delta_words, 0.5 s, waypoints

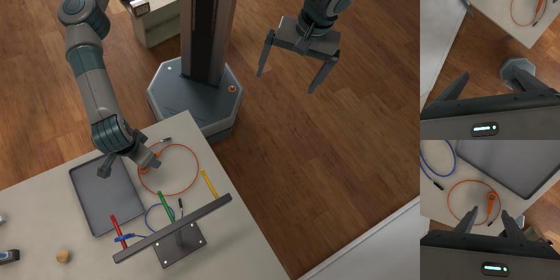R -131 832 336, 16 97 20, -78 0 62, 70. L 239 593 465, 0 100 0, -95 0 32, 128. Camera 889, 7 90 43, 100 -7 0

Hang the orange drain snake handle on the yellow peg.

R right 5 down 27 away 5 tipaway 0 close 40 L right 0 tipaway 0
